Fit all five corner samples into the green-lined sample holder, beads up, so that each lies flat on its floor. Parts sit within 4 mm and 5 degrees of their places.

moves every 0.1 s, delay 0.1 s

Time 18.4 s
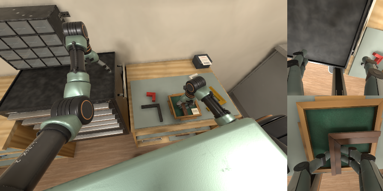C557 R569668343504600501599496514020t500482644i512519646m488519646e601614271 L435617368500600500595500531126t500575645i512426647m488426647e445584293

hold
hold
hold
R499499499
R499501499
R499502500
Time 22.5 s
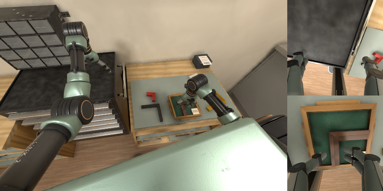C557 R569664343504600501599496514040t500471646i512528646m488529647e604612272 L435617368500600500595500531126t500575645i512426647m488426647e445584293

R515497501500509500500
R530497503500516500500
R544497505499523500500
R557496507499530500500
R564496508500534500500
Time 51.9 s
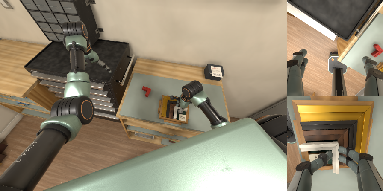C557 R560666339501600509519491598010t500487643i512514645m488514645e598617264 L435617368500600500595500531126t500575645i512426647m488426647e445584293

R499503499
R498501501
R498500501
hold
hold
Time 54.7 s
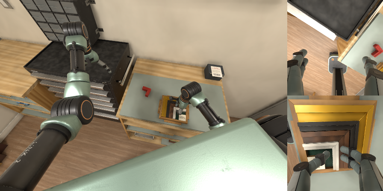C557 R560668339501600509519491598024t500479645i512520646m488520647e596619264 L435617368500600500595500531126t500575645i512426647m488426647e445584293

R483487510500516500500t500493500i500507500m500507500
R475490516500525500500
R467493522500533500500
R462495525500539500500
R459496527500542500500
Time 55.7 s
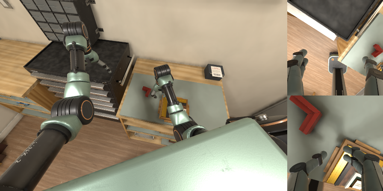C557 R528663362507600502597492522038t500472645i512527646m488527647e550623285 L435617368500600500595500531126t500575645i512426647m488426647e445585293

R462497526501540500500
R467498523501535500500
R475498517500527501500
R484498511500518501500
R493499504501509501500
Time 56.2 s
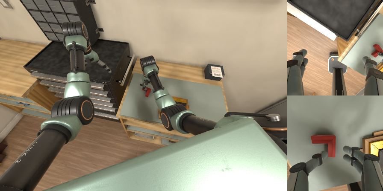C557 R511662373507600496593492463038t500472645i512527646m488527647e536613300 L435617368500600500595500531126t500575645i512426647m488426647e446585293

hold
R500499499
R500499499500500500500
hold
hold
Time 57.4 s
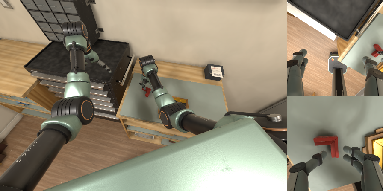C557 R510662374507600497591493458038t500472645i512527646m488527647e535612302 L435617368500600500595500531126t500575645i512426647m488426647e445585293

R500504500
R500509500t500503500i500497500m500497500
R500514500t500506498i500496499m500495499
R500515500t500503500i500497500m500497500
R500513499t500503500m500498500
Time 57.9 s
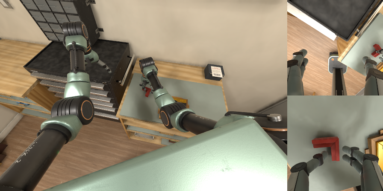C557 R510667375507600497591492458031t500476645i512524646m488524646e535611302 L435617368500600500595500531126t500575645i512426647m488426647e445585293

R500510499t500510497i500493498m500492498
R500506498t500502500i500499500m500498500
Rt500509497i500493498m500492498
Rt500509497i500492498m500492498
R500498499t500508497m500493498
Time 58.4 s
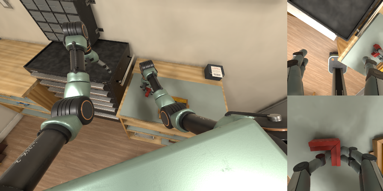C557 R510671375507600497591492458019t500483643i512519645m488518645e535612302 L435617368500600500595500531126t500575645i512426647m488426647e445585293

Rt500513495i500489497m500488496
Rt500517493i500487496m500486495
Rt500518492i500486495m500485494
Rt500518492i500485495m500485495
Rt500518492
hold
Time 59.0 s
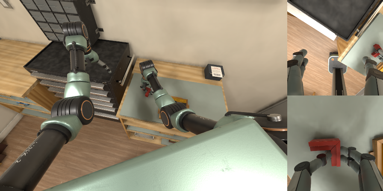C557 R510671375507600497591493458016t500484643i512518645m488517645e535612302 L435617368500600500595500531126t500575645i512426647m488426647e445585293

hold
R500491499
R501483498
R504477495500496500500
R510477491500490500500
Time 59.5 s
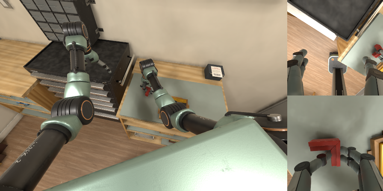C557 R510667375507600497591493458016t500484643i512517645m488517646e535612302 L435617368500600500595500531126t500575645i512426647m488426647e445585293

R520481484500481500500
R530487476500473500500
R538492469500465500500
R543494466500460500500
R544496465500457500500
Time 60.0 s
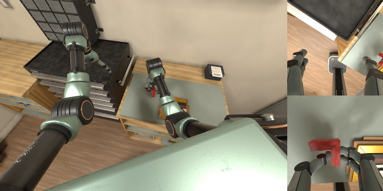C557 R522659366507600500600493494016t500484643i512517645m488517646e543619292 L435617368500600500595500531126t500575645i512426647m488426647e445585293

R545497465500457500500
R544499466499458500500
R545500464499457500500
R545502465500457500500
R544503466500458500500
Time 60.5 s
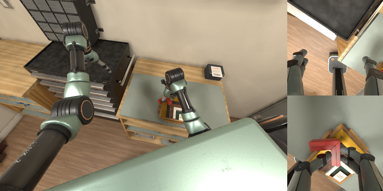C557 R544659349505600505577493564016t500484643i512517645m488517646e569626275 L435617368500600500595500531126t500575645i512426647m488426647e445585293

R541504468500462500500
R534504473500468501500
R524505479500476501500
R514505487500485500500
R506504494500493500500
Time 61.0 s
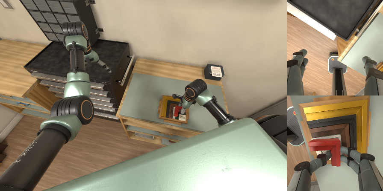C557 R563661335500600507526493596016t500484643i512517645m488517646e606611265 L435617368500600500595500531126t500575645i512426647m488426647e444584293

R502501498
hold
hold
hold
R501500498
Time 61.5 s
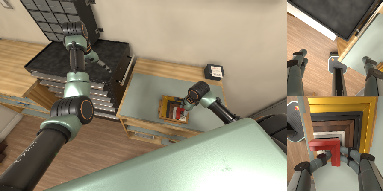C557 R565662333500600507520493598016t500484643i512517645m488517646e610608264 L435617368500600500595500531126t500575645i512426647m488426647e445584293

R501502498
R500503499
R500503499
R500502499
R500503499
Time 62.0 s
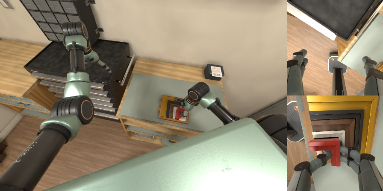C557 R565664333500600507520493598016t500484643i512517645m488517646e610609263 L435617368500600500595500531126t500575645i512426647m488426647e445584293

R499503499
R498503500
R498503500
R499503500
R500502499
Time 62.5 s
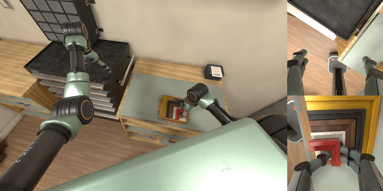C557 R565666334500600507520493598016t500484643i512517645m488517646e608611262 L435617368500600500595500531126t500575645i512426647m488426647e445584293

hold
hold
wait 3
R499499499
R498499499
hold
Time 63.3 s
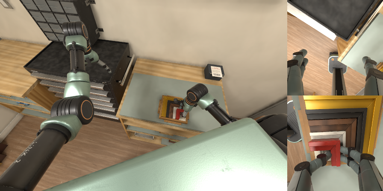C557 R565667334500600507520493598016t500484643i512517645m488517646e607611262 L435617368500600500595500531126t500575645i512426647m488426647e445584293

R499498499
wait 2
Rt500509497i500492498m500492498
Rt500499500i500499500m500499500
Rt500499500i500501500m500501500
Rt500498500i500503500m500503500
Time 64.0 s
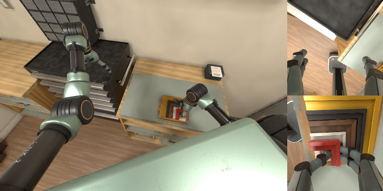C557 R564667334500600507520493598018t500483644i512518646m488518646e607611262 L435617368500600500595500531126t500575645i512426647m488426647e445584293

hold
hold
Rt500499500m500502500
Rt500497500i500502500m500502500
Rt500496501m500502500
hold
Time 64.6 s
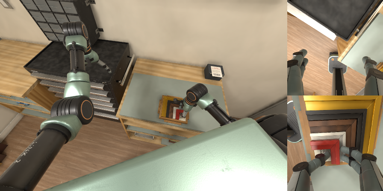C557 R564667334500600507520493598024t500480644i512521646m488521646e607611262 L435617368500600500595500531126t500575645i512426647m488426647e445584293

Rt500498501m500501500
Rt500498501i500501501
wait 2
R500494499
R500488499t500496500i500504500m500505501
R500477499t500489500i500511500m500512501
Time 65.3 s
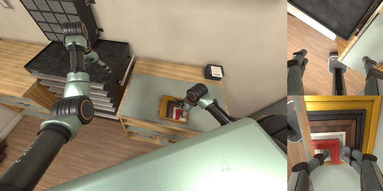C557 R565666334500600507520493598030t500476646i512523647m488523646e607611262 L435617368500600500595500531126t500575645i512426647m488426647e445584293

R499468499m500511500
R499458499
R499452498
R500454498
R500461498
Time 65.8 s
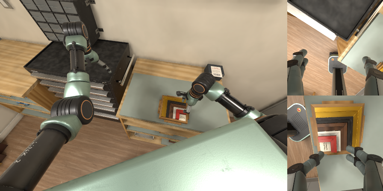C557 R564647334500600507520493598052t500465646i512534647m488534646e618599271 L435617368500600500595500531126t500575645i512426647m488426647e445584293

R500473499
R499482499
R499492498
R500496498
hold
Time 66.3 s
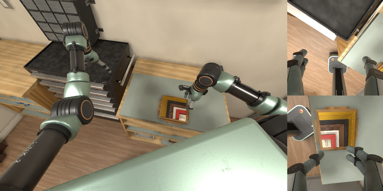C557 R564637334500600507520493598052t500465646i512534647m488534646e626584279 L435617368500600500595500531126t500575645i512426647m488426647e445584293

hold
hold
hold
hold
hold
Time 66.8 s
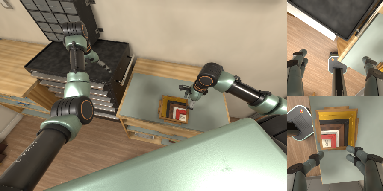C557 R564637334500600507520493598052t500465646i512534647m488534646e626583280 L435617368500600500595500531126t500575645i512426647m488426647e445585293

hold
hold
hold
hold
hold
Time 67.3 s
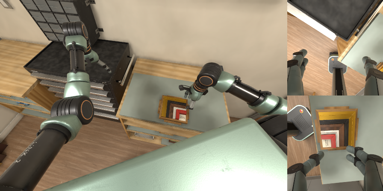C557 R564637334500600507520493598052t500465646i512534647m488534646e626583280 L435617368500600500595500531126t500575645i512426647m488426647e445584293

done
